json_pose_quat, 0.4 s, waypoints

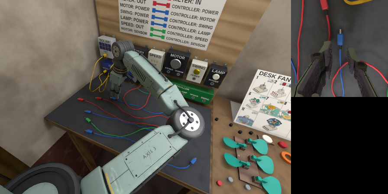R 694 146 62, -1 19 -98, 100 1 -1, 26. Base. Camera 252 -152 523, 70 22 -68, 36 -93 8
{"arm": {"position": [0.694, 0.146, 0.062], "rotation": [0.071, -0.699, -0.708, -0.065], "gripper": 0.026}, "base": [0.000, 0.000, 0.000]}

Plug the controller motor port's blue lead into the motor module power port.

{"arm": {"position": [0.696, 0.153, 0.021], "rotation": [0.067, -0.702, -0.706, -0.067], "gripper": 0.025}}
